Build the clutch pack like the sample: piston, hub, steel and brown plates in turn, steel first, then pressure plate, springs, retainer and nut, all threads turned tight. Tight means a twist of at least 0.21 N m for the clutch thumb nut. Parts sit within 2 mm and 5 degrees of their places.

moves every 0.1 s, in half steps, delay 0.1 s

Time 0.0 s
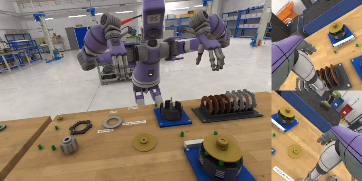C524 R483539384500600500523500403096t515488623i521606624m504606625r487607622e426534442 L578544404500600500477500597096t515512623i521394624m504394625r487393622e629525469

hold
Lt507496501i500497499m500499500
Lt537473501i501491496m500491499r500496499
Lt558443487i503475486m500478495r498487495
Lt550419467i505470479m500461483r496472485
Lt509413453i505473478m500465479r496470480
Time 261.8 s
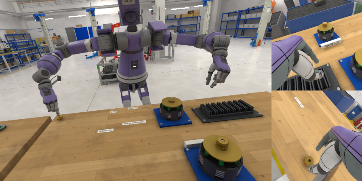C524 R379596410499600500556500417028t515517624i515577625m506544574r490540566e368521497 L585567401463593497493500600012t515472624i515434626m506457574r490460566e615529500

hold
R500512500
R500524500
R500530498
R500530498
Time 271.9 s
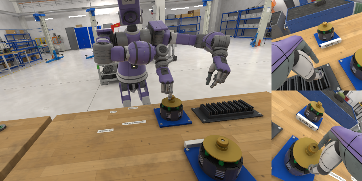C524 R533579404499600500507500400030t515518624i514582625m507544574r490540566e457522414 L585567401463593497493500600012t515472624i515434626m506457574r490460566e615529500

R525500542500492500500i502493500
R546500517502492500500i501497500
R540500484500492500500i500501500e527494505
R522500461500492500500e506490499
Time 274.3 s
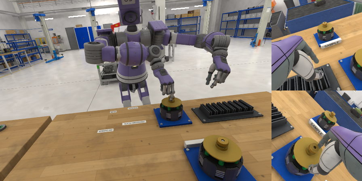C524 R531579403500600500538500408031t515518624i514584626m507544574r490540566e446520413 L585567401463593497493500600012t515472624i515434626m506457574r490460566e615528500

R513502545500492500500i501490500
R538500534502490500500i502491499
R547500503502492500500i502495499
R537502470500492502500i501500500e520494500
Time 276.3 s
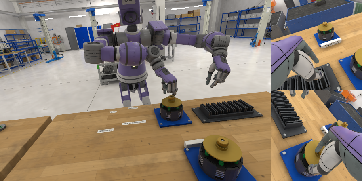C524 R536579407499600500559501419025t515518624i516571625m507544574r490540566e448520413 L585567401463593497493500600012t515472624i515434626m506457574r490460566e615529500

Ri498508501
Ri498508501
R497500492500500500500
R498502480500498500500i498506500
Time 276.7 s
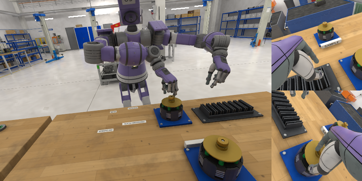C524 R537579407500600500559500419027t515518624i516576626m507544574r490540566e448520413 L585567401463593497493500600012t515472624i515434626m506457574r490460566e615529500

R495502468500496500500
R480500464500494500500i497505500
R467500469500494500500
R460500484500494500500i498497500
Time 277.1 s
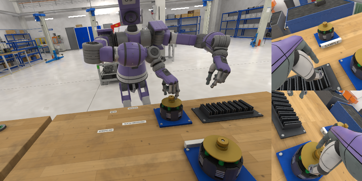C524 R535579401500600500563500422031t515518624i514584626m507544574r490540566e443520413 L585567401463593497493500600012t515472624i515434626m506457574r490460566e615529500

R462502504500494500500i500494500
R464502524500494502500i501493500e464492502
R474500539500492500500i502492500e478492502
R501498544500492500500i502493499
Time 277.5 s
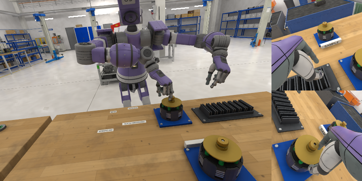C524 R527579403499600500566501425030t515518624i513581626m507544574r490540566e436519414 L585567401463593497493500600012t515472624i515434626m506457574r490460566e615529500

R528500539500492500500i502493499
R545500509500492500500i501498500
R542500479500492500500i500501500
R526500465500492500500i500503501
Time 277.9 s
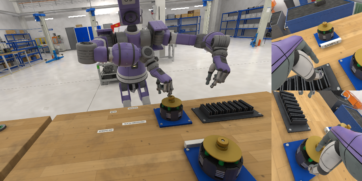C524 R533579408500600500570500429025t515518624i515571625m507544574r490540566e442520413 L585567401463593497493500600012t515472624i515434626m506457574r490460566e615529500

R508500461500494500500i499508501
R490500459500494500500i498509501
R471502459498496500500i497509500
R459502470498496500500i497502500
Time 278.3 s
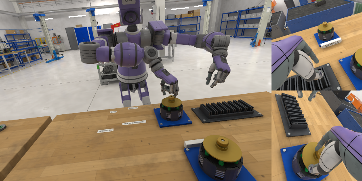C524 R535579402500600500575501433030t515518624i517582626m507544574r490540566e441520413 L586567401462593497493500600012t515472624i515434626m506457574r490460566e615529500

R457502494500494500500i498496500e460492502
R460500518500494500500i500493500
R470500535500492500500i501492500
R493500545500492500500i501492500
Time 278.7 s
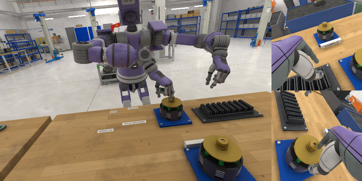C524 R527579401500600500577500436030t515518624i513582625m507544574r490540566e432519414 L585567401463593497493500600012t515472624i515434626m506457574r490460566e615529500

R523502544502492500500i502493500
R542500518500492502500
R543500487500492502500i501500500
R533500470500492500500i500502500
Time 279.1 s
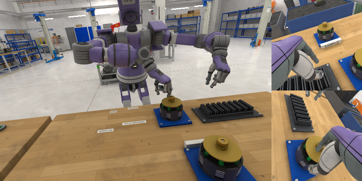C524 R531580407499600500581501441025t515518624i515572625m507544574r490540566e438519414 L585567401463593497493500600012t515472624i515434626m506457574r490460566e615529500

R516500462500494500500i499507500e512492499
R496500458500494500500i498508500e494490501
R479500456498494500500i498508500
R464502466498496500500i497502500
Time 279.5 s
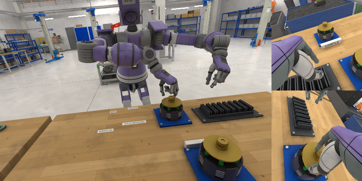C524 R535579401499600500584501446030t515518624i516581625m507544574r490540566e439518414 L586567401463593497493500600012t515472624i515434626m506457574r490460566e615529500

R458502486500494500500i498496500
R455500513500494500500i499493500
R461500528500494500500i501491500
R485502544500492500500i502490500
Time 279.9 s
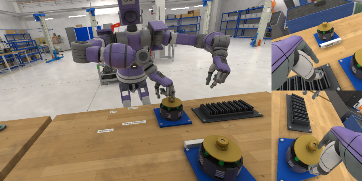C524 R526579399499600500586500449031t515518624i513583625m507544574r490540566e430518415 L585567401463593497493500600012t515472624i515434626m506457574r490460566e615529500

R515502549502490500500i502492500
R539500524502492500500i501496500
R546500495500492500500i501500500e544494493
R536500476500492500500i500503500
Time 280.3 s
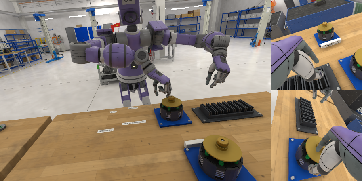C524 R530580406500600500589501454024t515518624i515570625m507544574r490540566e435518414 L585567401463593497493500600012t515472624i515434626m506457574r490460566e615529500

R519500468500492500500i499508501
R502500458500494500500i498509501
R485500453498496500500i498508500
R470502461498496500500i497503500
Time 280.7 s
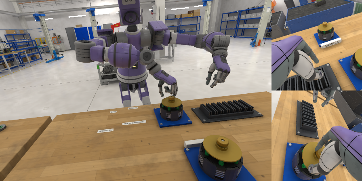C524 R534579401500600501592501460029t515518624i516581626m507544574r490540566e437518414 L585567401463593497493500600012t515472624i515434626m506457574r490460566e615529500

R462502482500494500500
R454500503500494500500i499493500
R456500523500492500500i501491499
R478500541500492500500i502490499
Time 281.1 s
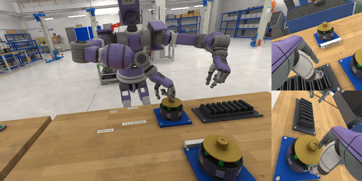C524 R526580397500600500593500463031t515518624i513584625m507544574r490540566e429518415 L585567401463593497493500600012t515472624i515434626m506457574r490460566e615529500

R507500550500492500500i502492499e504494500
R533500531500492502500i502496500
R547500503500492502500i501500501
R538502482500492500500i500502501
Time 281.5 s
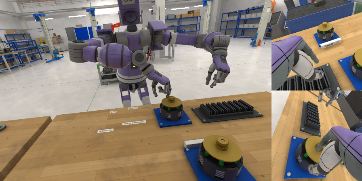C524 R529580405499600500595501469025t515518624i516571624m507544574r490540566e434517414 L585567401463593497493500600012t515472624i515434626m506457574r490460566e615529500

R529500473500494498500i499508501
R527500467500496500500i498509501
R528494465i497512501
R519482470i497509500
